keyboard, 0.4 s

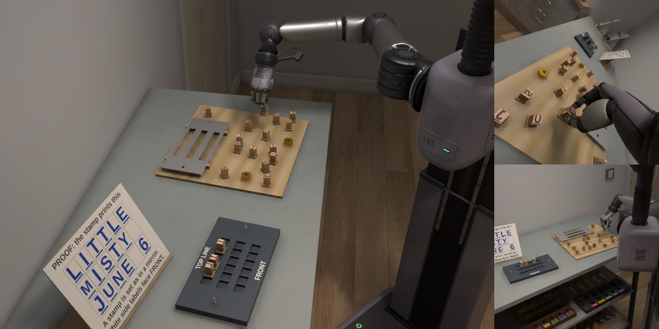R 47 855 1400, 0 100 1, -33 1 -94, 3, tips 12 27 104, 13 50 105, 6 37 56, -8 34 50. Base. Camera 935, 0 61 80, 100 0 0

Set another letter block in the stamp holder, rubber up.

> a10 r1 s108 q1 x3 middle 0 1 -1 ring 0 1 -1
